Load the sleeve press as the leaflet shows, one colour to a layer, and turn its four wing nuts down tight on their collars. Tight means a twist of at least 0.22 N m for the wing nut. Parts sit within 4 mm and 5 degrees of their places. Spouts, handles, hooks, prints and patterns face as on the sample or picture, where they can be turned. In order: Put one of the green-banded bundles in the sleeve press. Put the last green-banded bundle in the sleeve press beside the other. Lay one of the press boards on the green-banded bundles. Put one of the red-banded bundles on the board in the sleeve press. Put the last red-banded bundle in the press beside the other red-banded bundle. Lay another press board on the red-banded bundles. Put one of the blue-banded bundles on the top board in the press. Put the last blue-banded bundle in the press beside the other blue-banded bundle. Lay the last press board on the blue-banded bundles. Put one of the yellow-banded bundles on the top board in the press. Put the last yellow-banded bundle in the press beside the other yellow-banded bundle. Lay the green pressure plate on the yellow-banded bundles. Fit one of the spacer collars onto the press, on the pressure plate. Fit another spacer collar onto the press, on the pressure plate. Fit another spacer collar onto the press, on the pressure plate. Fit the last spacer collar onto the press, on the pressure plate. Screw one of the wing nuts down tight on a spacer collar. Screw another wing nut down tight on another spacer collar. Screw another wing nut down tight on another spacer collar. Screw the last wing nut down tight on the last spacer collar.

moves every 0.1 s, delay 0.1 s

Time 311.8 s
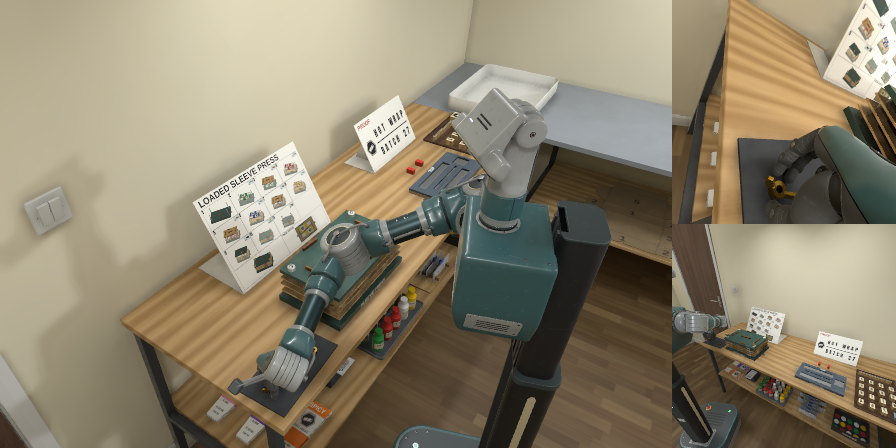C537 R461756430501600501460500592025t515526624i524567626m506567625r490540566l479539560e505691478

Rt500505500i500494500m500495500
Rt500504500i500492499m500495500
Rt500504500i500492499m500495500
R502500498t500504500i500492499m500495500
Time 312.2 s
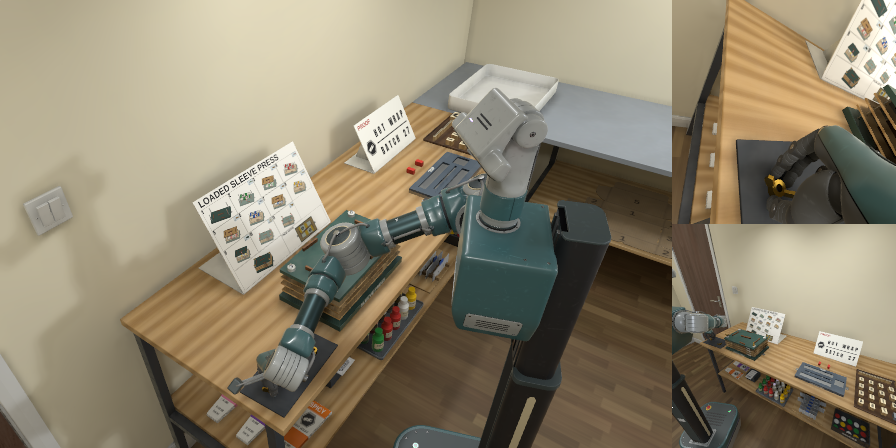C537 R461756430501600501460499592013t515532624i524561626m506560626r490540566l479539560e505691479

R502492498t500501499i500496499m500499499
R501481501500499500500t500506498i499496498m500497498
R502469511500494500500t501512496i498496498m500496497r500500497l500500497
R504461521500489500500t502515495i498495498m500494497l501500497
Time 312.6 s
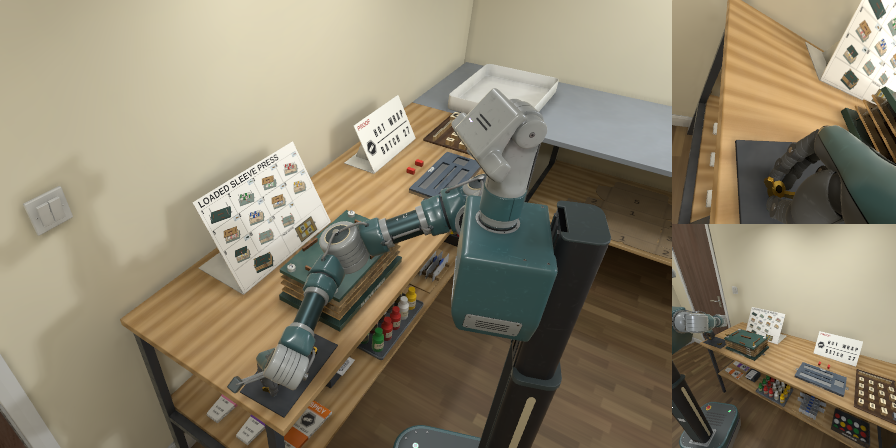C537 R461751430501600501459499591011t515532624i524558625m506559625r490540566l479539559e504688482

R505457532500485500500t502514496i499494498r500500497e494468547
R505457537500482500500r500500497l501501498e496452553
R505460541500480500500l500500498e502448557
R506463542500480499500i498493498r500500497l500500498e510455557
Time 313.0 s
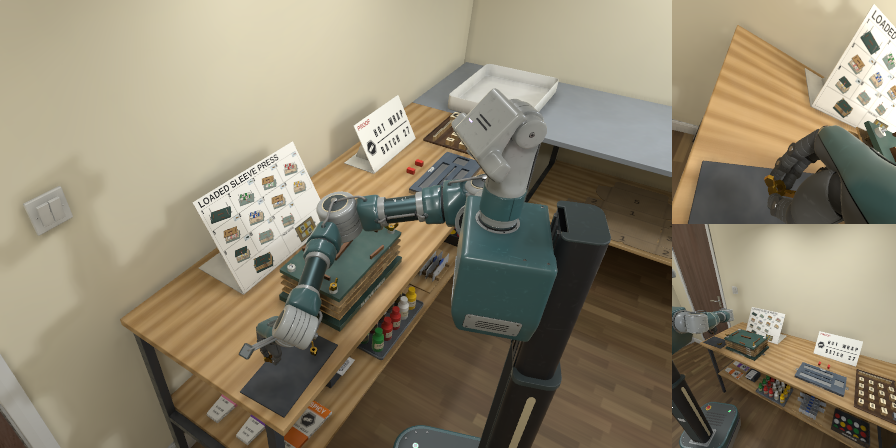C537 R463734443500600501439500580010t515534624i524559625m506558625r490540562l479540556e502670503

R506469544500480499500r500500497l500500498
R505473545500480500500
R504478546500480500500r500501498l500501498
R504481547500480500500
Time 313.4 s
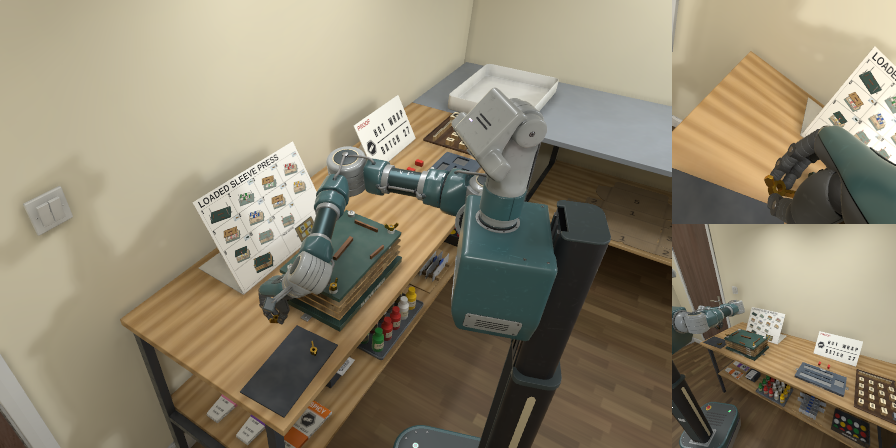C537 R465722462500600500419500559010t515534624i524559626m506558625r490540559l479540553e512659527

R503484547500480499500
R503486548500481500500r499501499l500501499e548497551
R504488547501481500500e549501544
R505491545501480500500e551500540
